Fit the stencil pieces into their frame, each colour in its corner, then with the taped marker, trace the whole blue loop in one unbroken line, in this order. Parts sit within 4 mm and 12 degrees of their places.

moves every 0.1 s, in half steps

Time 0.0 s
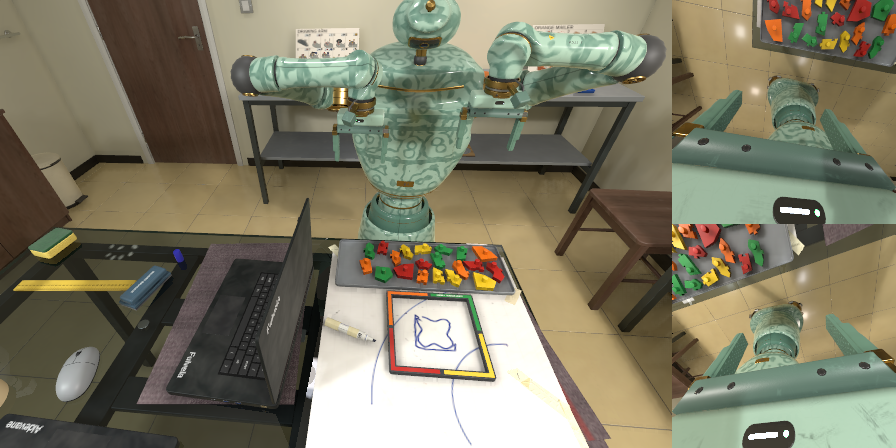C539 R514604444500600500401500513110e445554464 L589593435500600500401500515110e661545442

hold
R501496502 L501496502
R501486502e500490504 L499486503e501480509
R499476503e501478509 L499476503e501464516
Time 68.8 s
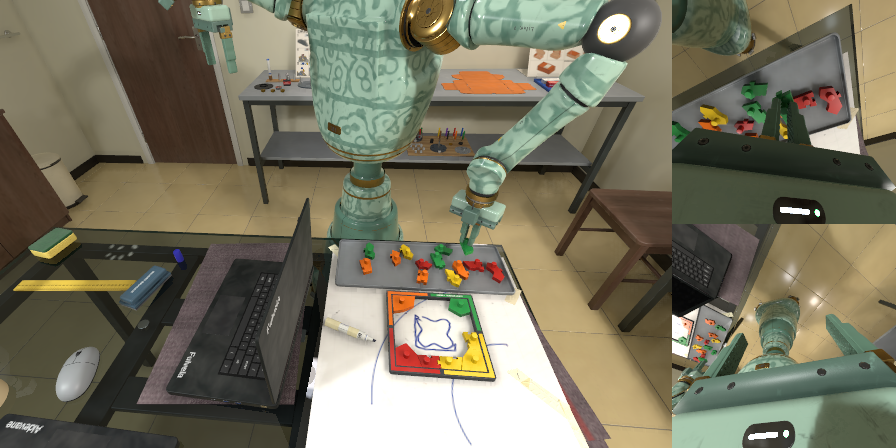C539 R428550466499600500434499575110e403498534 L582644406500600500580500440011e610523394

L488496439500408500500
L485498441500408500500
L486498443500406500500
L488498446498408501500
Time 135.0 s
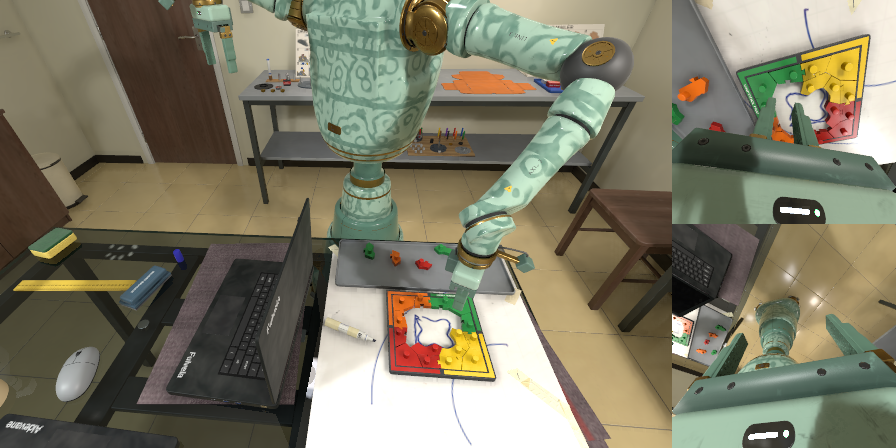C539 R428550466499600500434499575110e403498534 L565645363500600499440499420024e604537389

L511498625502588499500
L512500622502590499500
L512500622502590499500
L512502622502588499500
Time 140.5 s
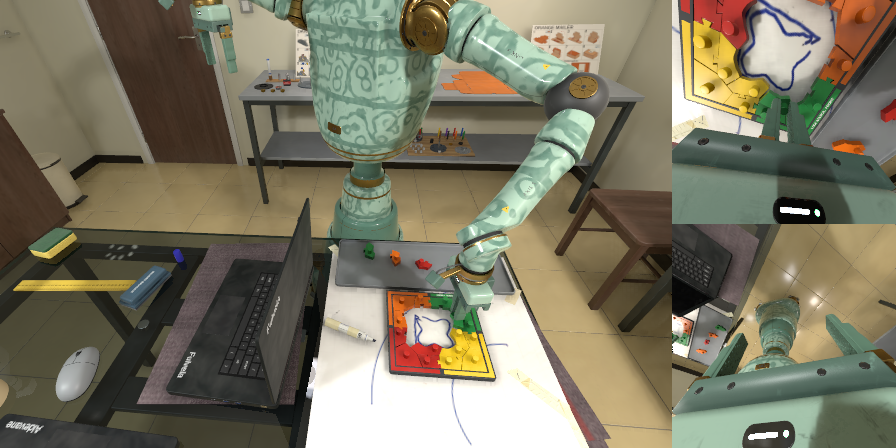C539 R428550466499600500434499575110e403498534 L565655359500600500492500600011e604550394

L500506500
hold
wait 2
L501502502
L503506501
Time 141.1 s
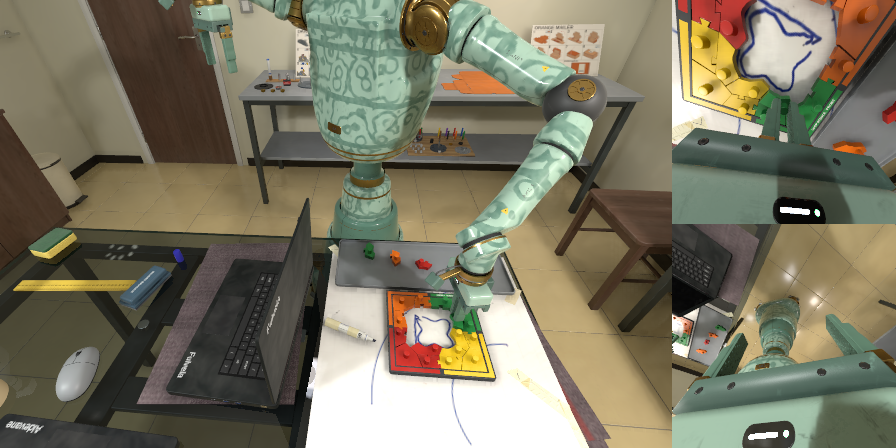C539 R428550466499600500434499575110e403498534 L565656359500600500492500600011e604552395

L502508499
L502506499
L500506500
L500504500
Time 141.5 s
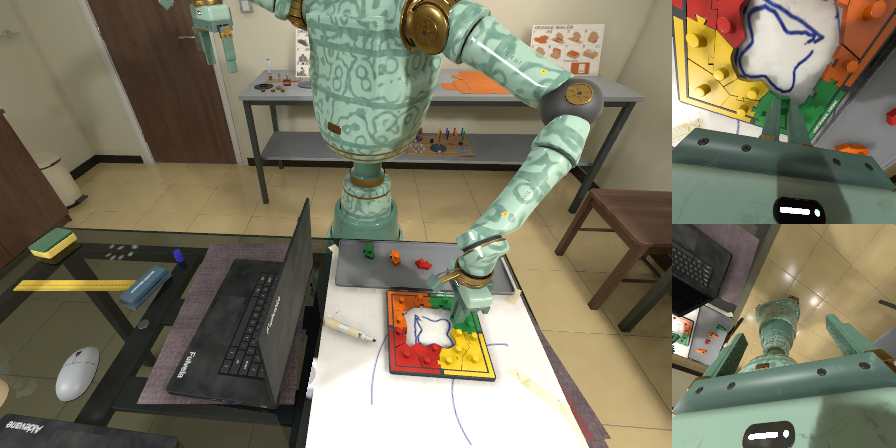C539 R428550466499600500434499575110e403498534 L565658359500600500492500600011e604553395

L500502500
hold
hold
L500502500500500500510
L500502500500500500508
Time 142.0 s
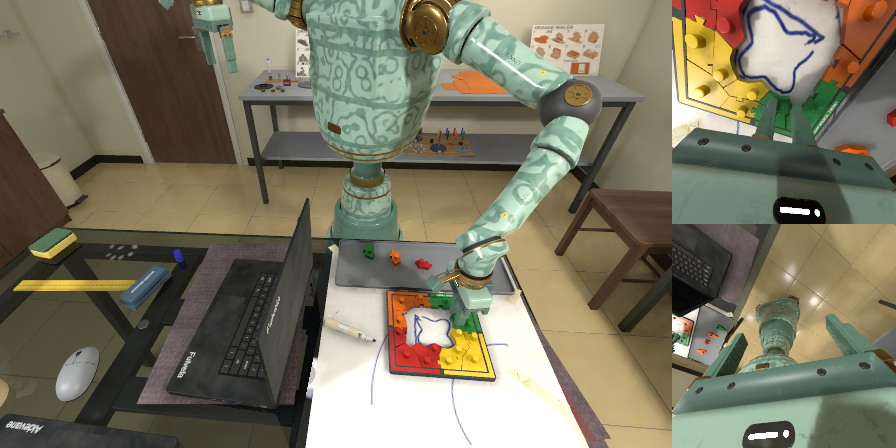C539 R428550466499600500434499575110e403498534 L565658359500600500492500600021e604554395

hold
hold
L501490502
L501474502
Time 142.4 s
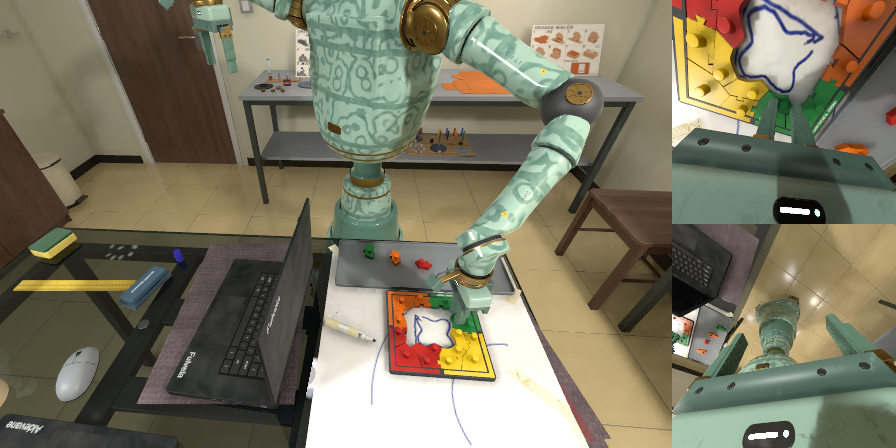C539 R428550466499600500434499575110e403498534 L565657359500600500492500600019e604553395

L490454511500488500505
L473438528500466500500
L454444552500444500500
L438470571503426501500
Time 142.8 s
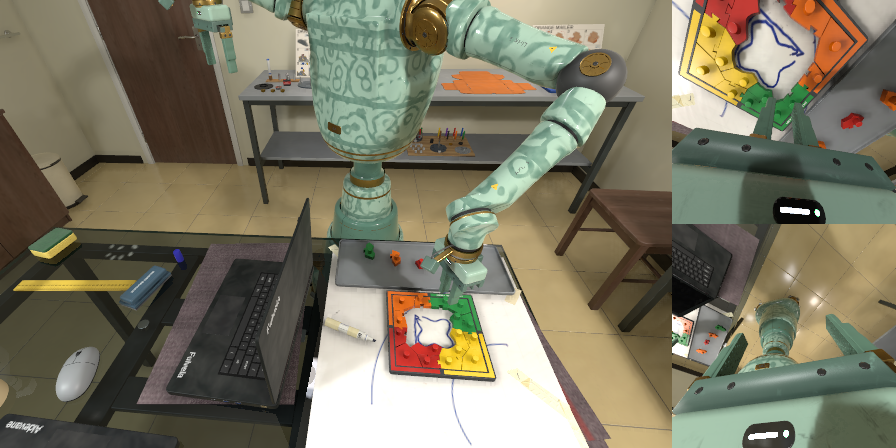C539 R428550466499600500434499575110e403498534 L558646367500600499463501593024e605541391

L432492580503416501500
L431498578503414501500
L433500574500416500500
L433500574500414500500
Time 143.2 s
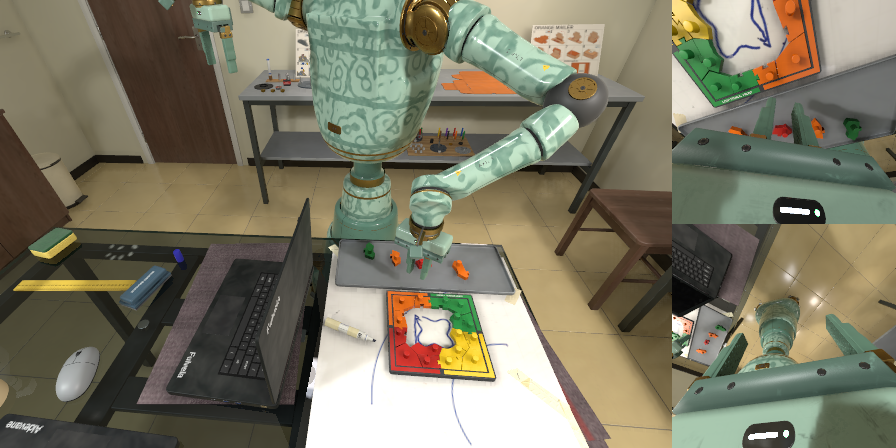C539 R428550466499600500434499575110e403498534 L544646383500600500416501554024e604551394

L431500575501414502500
L431500578501414502500
L427502580500418500500
L429508579500426500500
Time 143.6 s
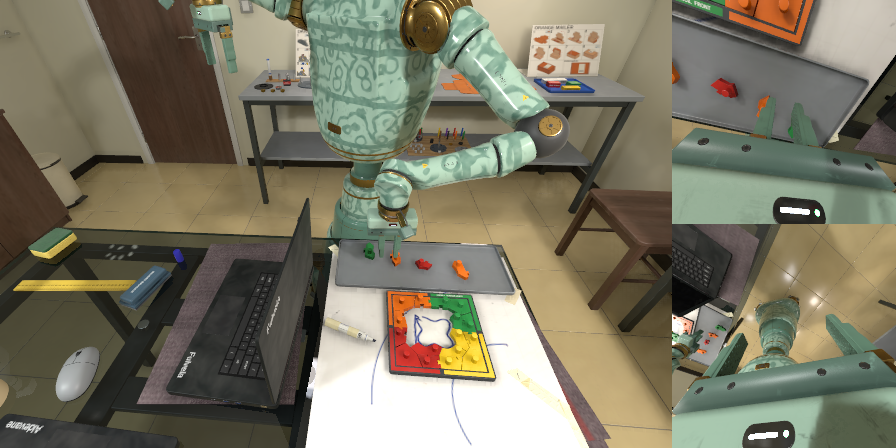C539 R428550466499600500434499575110e403498534 L528646399500600500400500495024e599568400

L441514565500446500500
L467522537500474500500
L488522515
L499514506500498500500
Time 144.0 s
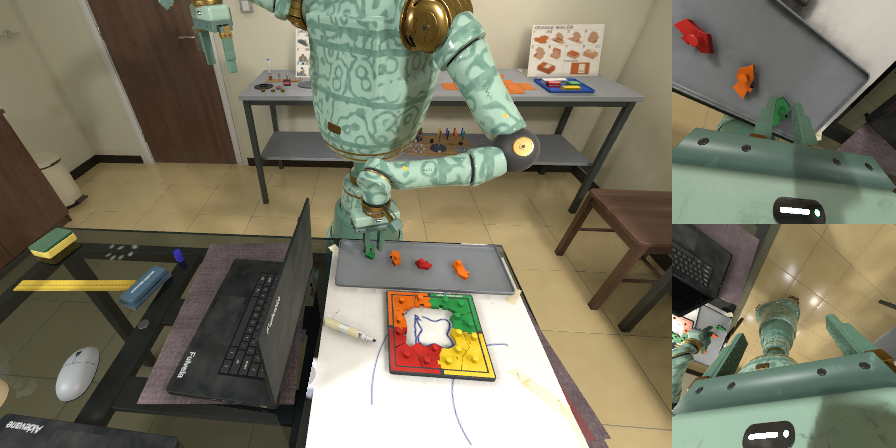C539 R428550466499600500434499575110e403498534 L522650406501600500403500477024e592579406

L499506503
hold
hold
hold
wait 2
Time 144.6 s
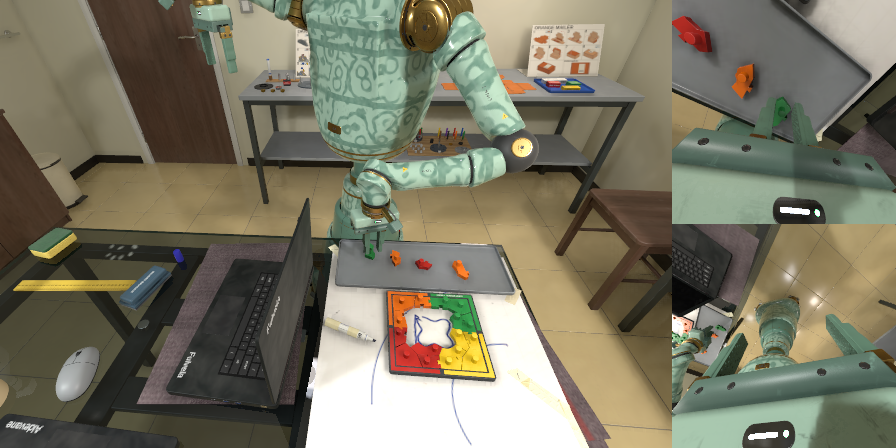C539 R428550466499600500434499575110e403498534 L522651406500600500403500477024e592580406

L496506517
L494516528
L494522525
L497524514
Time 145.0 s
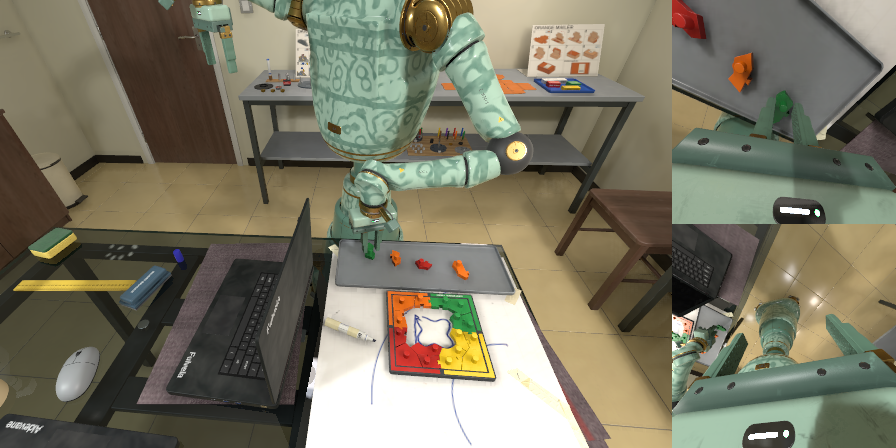C539 R428550466499600500434499575110e403498534 L521653410500600500403500477024e591583409

L500520507
L499512503501500502483
hold
hold
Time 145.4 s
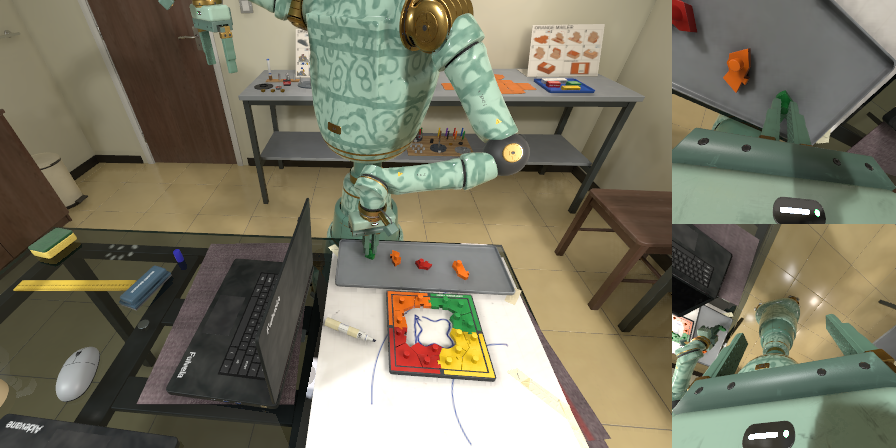C539 R428550466499600500434499575110e403498534 L520656411500600500403500477010e590584410

hold
L500498500
L500480500
L504458495500504500500
L520440471500524500500
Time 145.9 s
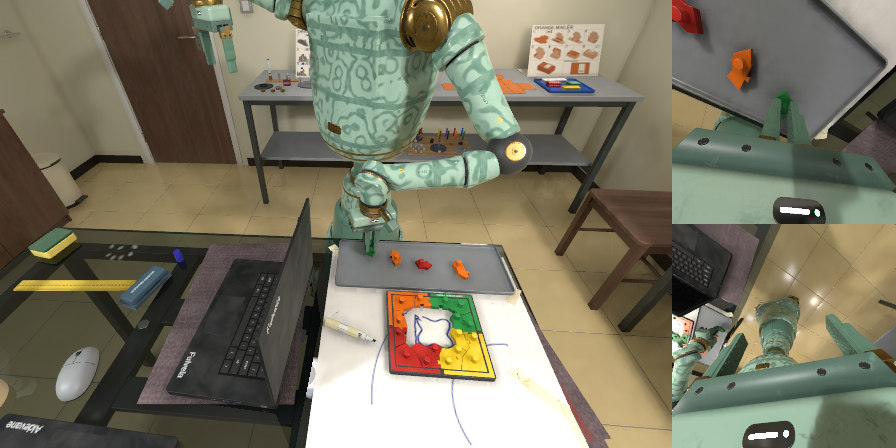C539 R428550466499600500434499575110e403498534 L521652411500600500402500478010e591582409

L541438444500548500500
L559460421502572499500
L568486409501588497500
L568496404500594500500
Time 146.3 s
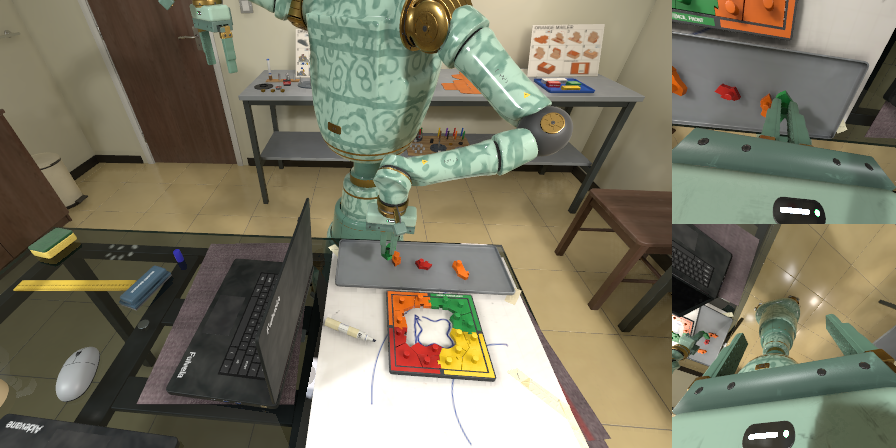C539 R428550466499600500434499575110e403498534 L532644395500600500404500526010e599564397

L569498406500596500500
L568498404498596501500
L569500403498596501500
L565516408499588498500
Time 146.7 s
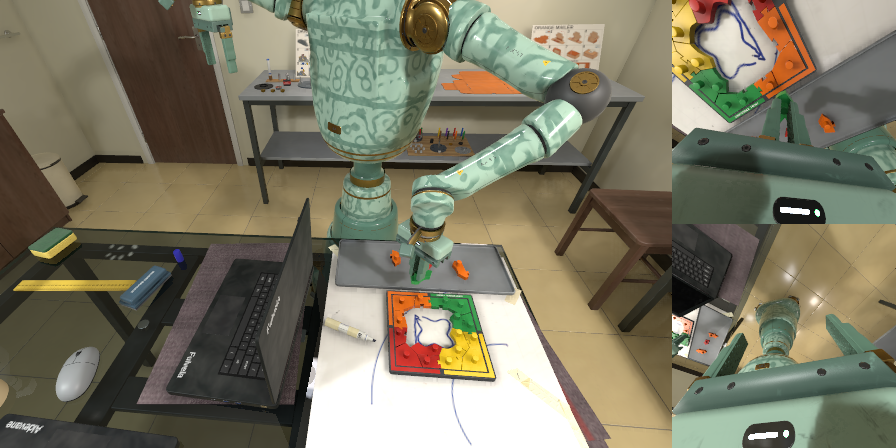C539 R428550466499600500434500575110e403498535 L546644375500600500444499583010e603547392

L560534418499574498500
L538542451498544501500
L515540482498518501500
L503528501
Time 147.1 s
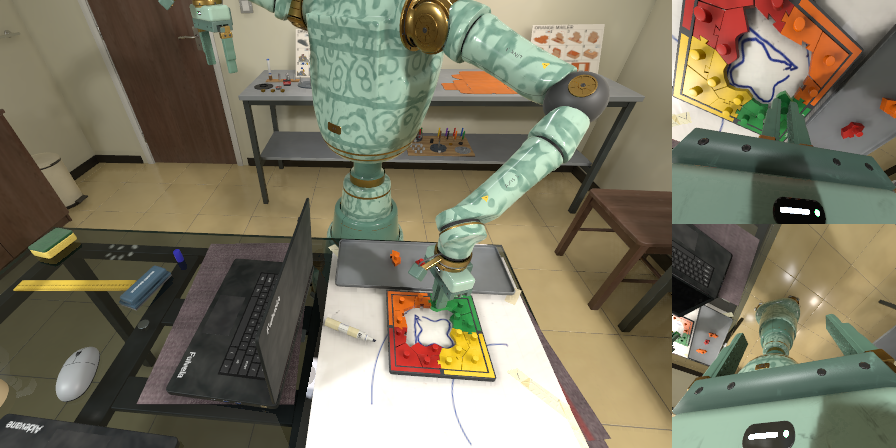C539 R428550466499600500434499575110e403498535 L555652364499600500476499597010e603551393

L499514503
L499506503
Le500512504
hold
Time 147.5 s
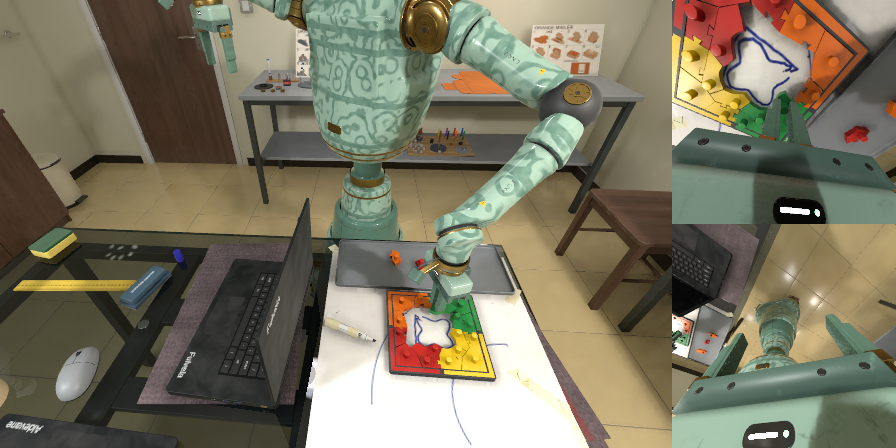C539 R428550466499600500434499575110e403498534 L555654364500600500476500597010e602553394

hold
hold
hold
L500500500500502500500
L499502498
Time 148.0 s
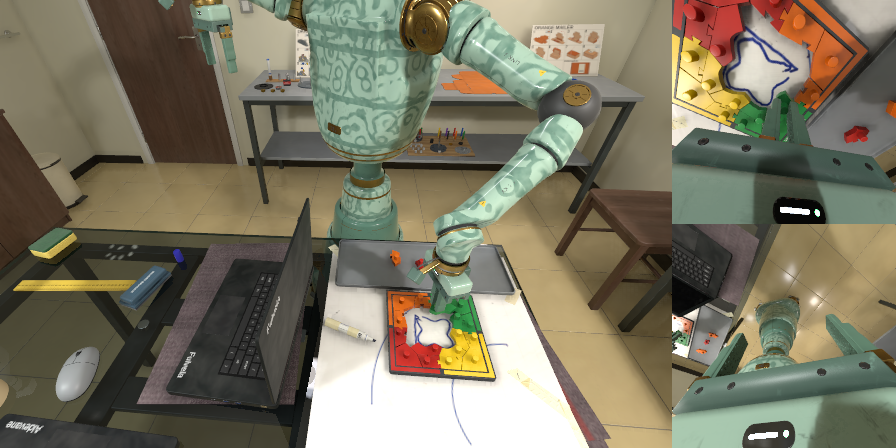C539 R428550466499600500434499575110e403498534 L555654364500600500476500597010e603554394

L499504498
L500504500
L501504502
L500506500
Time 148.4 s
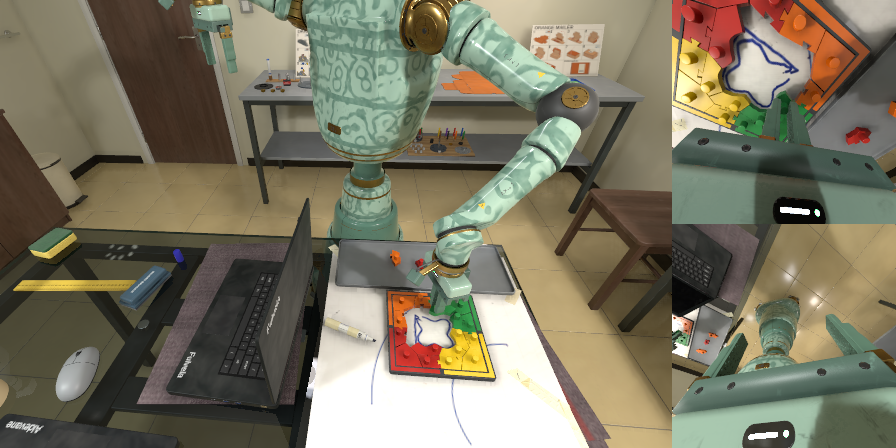C539 R428550466499600500434499575110e403498534 L555655364500600500477500597010e602555394

L500504500
hold
hold
L500502500500498500500
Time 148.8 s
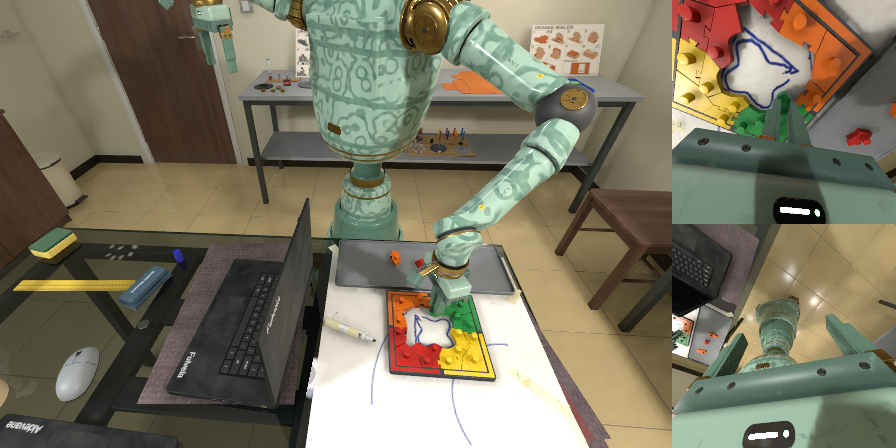C539 R428550466499600500434499575110e403498534 L555656364500600500477500597010e602555394

L500506500500496500500
L500508500500496500500
L500506500
L501504502
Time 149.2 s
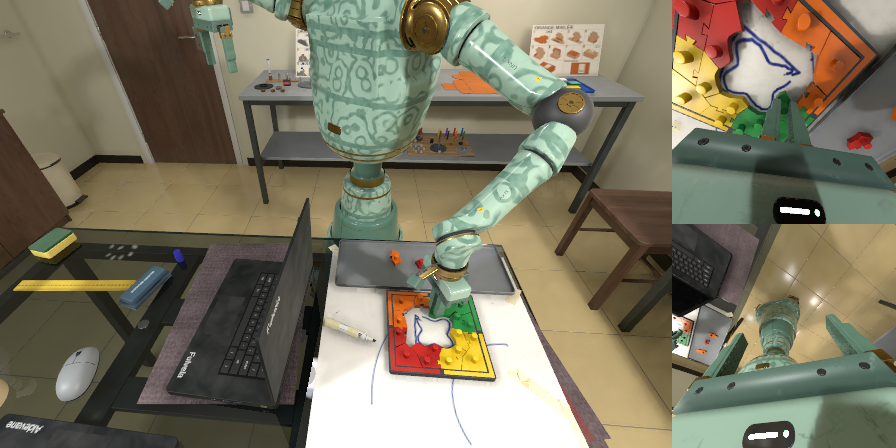C539 R428550466499600500434499575110e403498534 L555657363500600500475500597010e602557395

L501504502
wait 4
L500502500
hold
hold
hold
L500502500500500500510
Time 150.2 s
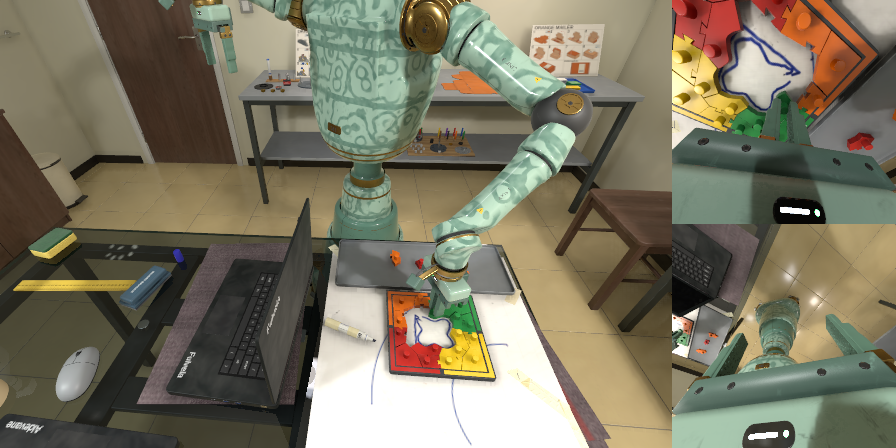C539 R428550466499600500434499575110e403498534 L555658363500600500475500597010e602558395

L500502500500500500508
hold
hold
L501488502
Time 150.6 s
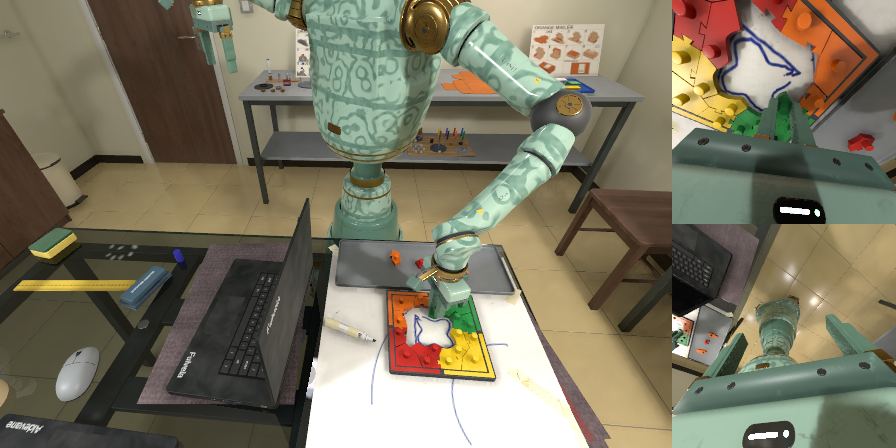C539 R428550466499600500434499575110e403498534 L555658363500600500475500597018e601558395

L501466502
L489448521500486500505
L473440555500462500500
L456454588500442500500
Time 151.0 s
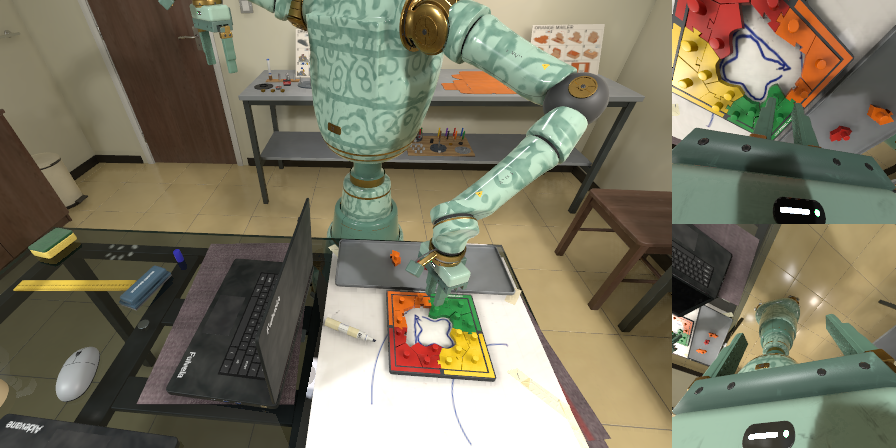C539 R428550466499600500434499575110e403498534 L552649369500600500463500593023e604549393

L443476610502428499500
L440498617502426499500
L439506618500430500500
L450512594501446502500
